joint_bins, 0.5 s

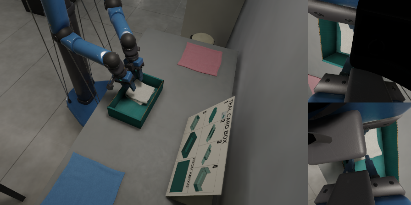R joints 15 -12 110 16 -85 -102, 412 -241 87, 28 22 -94, 96 -8 27, 33. L joints -51 15 79 -9 -80 -44, 420 -157 85, 26 -9 -96, -96 9 -27, 33. Torso joints 789. Base. Camera 722 -900 934, -15 58 -80, 94 33 6

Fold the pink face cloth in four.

125 140 147 125 83 144 90 133 136 146 141 91 120 90 128 128 128 128
